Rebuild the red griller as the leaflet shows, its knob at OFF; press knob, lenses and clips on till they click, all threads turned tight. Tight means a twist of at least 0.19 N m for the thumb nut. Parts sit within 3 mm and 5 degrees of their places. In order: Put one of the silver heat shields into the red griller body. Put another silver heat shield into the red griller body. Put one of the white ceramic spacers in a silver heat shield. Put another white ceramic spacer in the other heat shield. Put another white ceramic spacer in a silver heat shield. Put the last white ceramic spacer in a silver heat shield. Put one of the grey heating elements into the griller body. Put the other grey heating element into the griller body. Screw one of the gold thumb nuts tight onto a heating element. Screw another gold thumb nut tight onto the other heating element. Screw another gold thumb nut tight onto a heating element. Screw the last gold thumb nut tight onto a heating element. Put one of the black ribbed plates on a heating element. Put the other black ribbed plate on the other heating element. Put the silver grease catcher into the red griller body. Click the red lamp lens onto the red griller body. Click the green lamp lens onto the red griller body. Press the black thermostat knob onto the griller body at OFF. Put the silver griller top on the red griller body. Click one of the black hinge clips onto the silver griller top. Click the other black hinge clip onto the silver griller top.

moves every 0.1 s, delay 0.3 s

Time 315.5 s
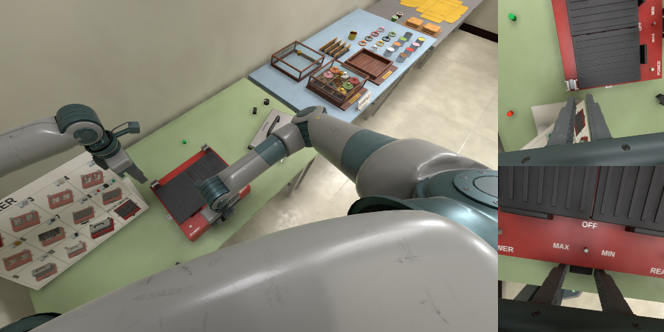C561 R479691293501600500572500569049e548610339 L409649317501600500569499427020e348571258

R512458500 L456507540501500501503
R520453508500502500500 L452507535e505498510
R530457516500503500500 L449507530
R539465525500504500500 L445507525
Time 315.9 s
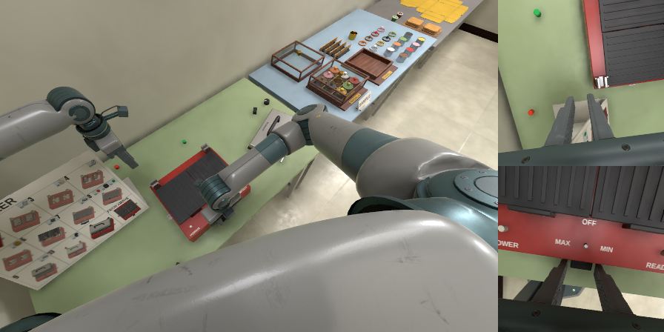C561 R480686292500600500572500569049e549608340 L395650333501600499569498427024e351571262

R546473530500504500500 L445508521501500502504
R550479532499505500500 L446510516
R551482533500505499500 L448513513
R551483533500505499500 L455518510
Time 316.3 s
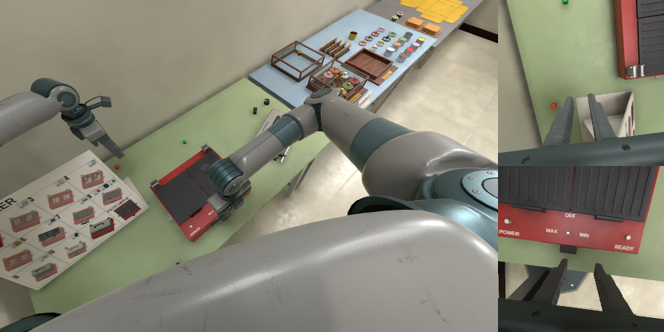C561 R489670297500600501574500567049e558598346 L377654345501600499569498427027e352570265

R550483534500505500500 L463524508
R551483534500505500500 L475530504
R551483533500505500500 L485533502
R551483533500505500500 L493533500e512515511
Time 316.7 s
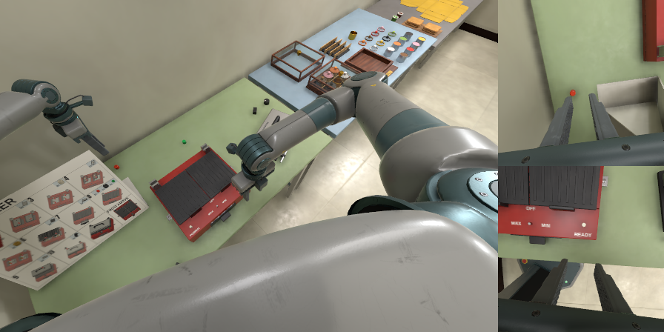C561 R507663309500600500578500562049e582587347 L357658350501600499569499427031e354572267

R550483533500505499500 L498533499
R550483533500505499500 L499531499
R548483532500504500500 L501531499
R540485527500504500500 L500526499
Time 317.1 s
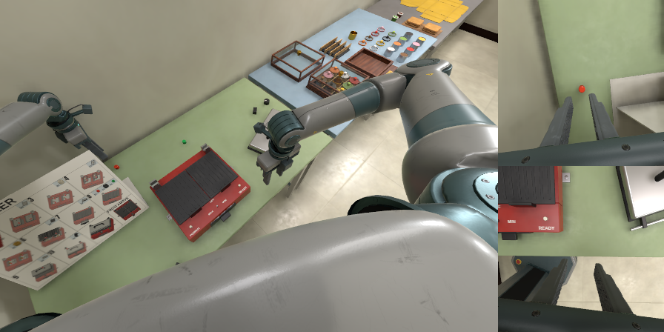C561 R525657322499600500582501557049e607576342 L350670352500600499569499427031e358578270

R531489520 L501518499
R517494510 L500510499
R507497504
hold
